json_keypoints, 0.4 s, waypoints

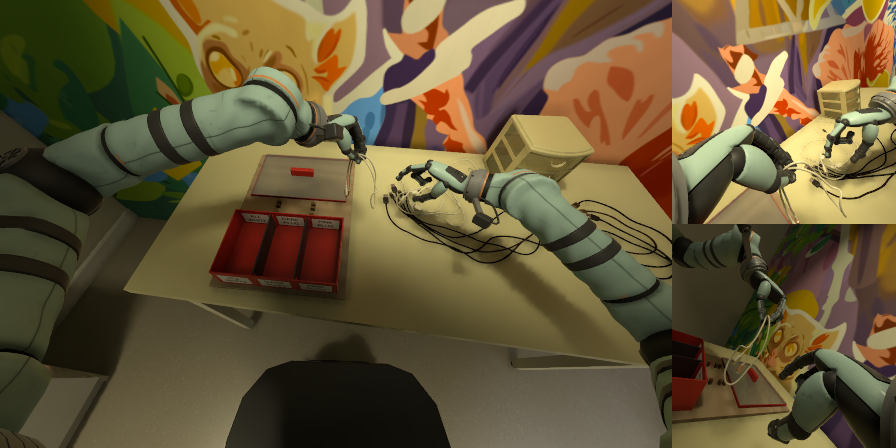R 536 -148 148, 14 62 -77, 67 51 54, 30, tips 1 11 103, 18 70 105, 5 38 53. L 542 -33 229, -8 -48 -88, -92 38 -12, 0, tips 10 -36 104, 18 -43 104, 4 -43 102. Base. Head 2 44. Camera 188 1 532, 55 2 -84, 3 -100 -1
{"right": {"points": [518.6, -222.2, 240.6, 519.0, -160.6, 134.6, 552.7, -134.8, 161.7], "thumb": [0.9, 11.0, 102.8], "index": [17.7, 70.1, 105.1], "middle": [5.3, 37.7, 52.6]}, "left": {"points": [552.1, 24.4, 334.5, 533.2, -28.9, 228.2, 551.6, -36.4, 230.6], "thumb": [9.8, -35.8, 103.6], "index": [17.8, -42.7, 103.6], "middle": [4.0, -43.2, 102.1]}, "base": [0.0, 0.0, 0.000], "head": [0.028, 0.768]}

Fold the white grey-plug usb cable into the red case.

{"right": {"points": [522.2, -242.6, 241.2, 525.0, -188.4, 131.3, 557.9, -161.0, 157.0], "thumb": [12.7, 10.0, 90.8], "index": [12.8, 65.9, 91.9], "middle": [5.3, 36.7, 62.6]}, "left": {"points": [533.8, 36.7, 339.5, 510.0, -9.5, 230.9, 526.4, -20.5, 233.8], "thumb": [9.8, -38.5, 102.7], "index": [17.8, -42.0, 103.5], "middle": [4.1, -40.6, 100.6]}, "base": [0.0, 0.1, 0.000], "head": [0.026, 0.766]}
